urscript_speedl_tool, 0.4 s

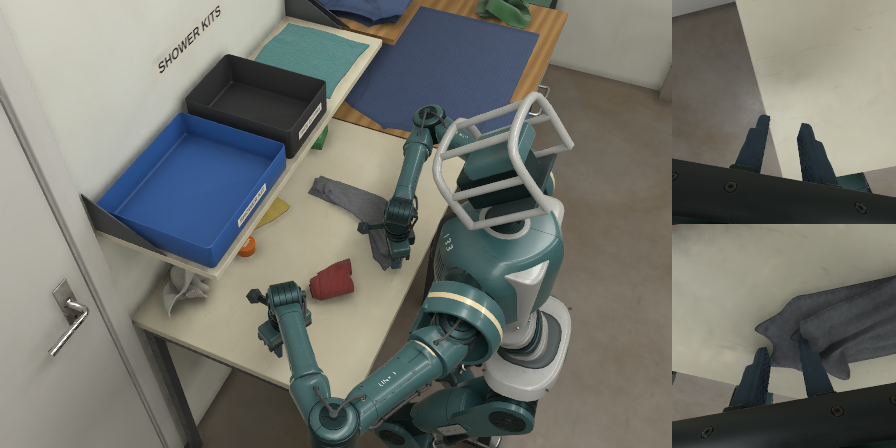R 139 1454 1136, -1 100 9, -16 -9 98, 30. L -125 1364 818, -5 100 6, 76 0 65, 30. Base. Camera 2255, -1 76 65, 100 1 0

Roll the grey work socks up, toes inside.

speedl(in_tool([0.001, -0.001, 0.008, 0.00, 0.00, 0.00]), a=5) # right
rq_move(185) # right
speedl(in_tool([0.000, 0.000, 0.000, 0.00, 0.00, 0.00]), a=5) # left
rq_move(185) # left
set_base([0.000, 0.000, 0.000])
